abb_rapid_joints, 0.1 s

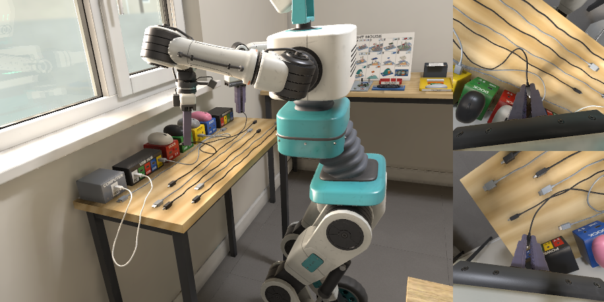R joints 85 73 -84 111 -98 90 -103, 433 -386 66, 9 -8 -99, 64 77 0, 10. L joints 109 19 -110 99 99 -77 110, 455 67 79, 9 7 -99, -56 83 1, 10. Torso joints 297. Base. Camera -148 1071 471, 39 -85 -36, -92 -38 -9
T_ROB_R: MoveAbsJ [85.1,73.1,-84.1,110.7,-97.9,90.2,-102.8], vmax, fine, tool0;
T_ROB_R: g_MoveTo 9.8;
T_ROB_L: MoveAbsJ [108.6,18.8,-109.8,98.8,99.5,-77.2,110.4], vmax, fine, tool0;
T_ROB_L: g_MoveTo 9.8;
Set_torso [297.4];
Set_base [0.0,0.0,0.0];

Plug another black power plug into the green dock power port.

T_ROB_R: MoveAbsJ [84.4,73.7,-83.9,110.5,-97.8,88.6,-112.4], vmax, fine, tool0;
T_ROB_R: g_MoveTo 0.0;
T_ROB_L: MoveAbsJ [107.1,14.2,-107.9,96.0,98.9,-77.3,103.9], vmax, fine, tool0;
T_ROB_L: g_MoveTo 0.0;
